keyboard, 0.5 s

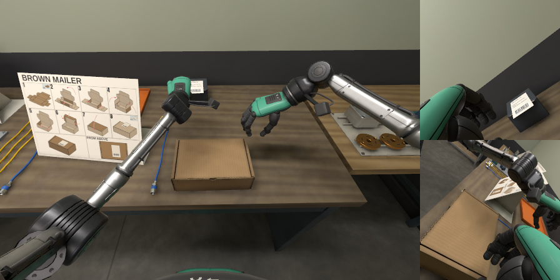R 145 394 396, -9 100 1, -99 -9 7, 26, tips 15 26 124, 21 67 125, 4 68 125, -13 68 121, -27 70 109. L -86 380 578, -4 79 61, 6 61 -79, 28, tips 15 -25 124, 21 -68 125, 4 -69 125, -13 -69 122, -28 -71 110. Base. Head 0 46. Camera 551, 0 74 68, 100 0 0

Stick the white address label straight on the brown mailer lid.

L> a1 B 70 -11 0.1
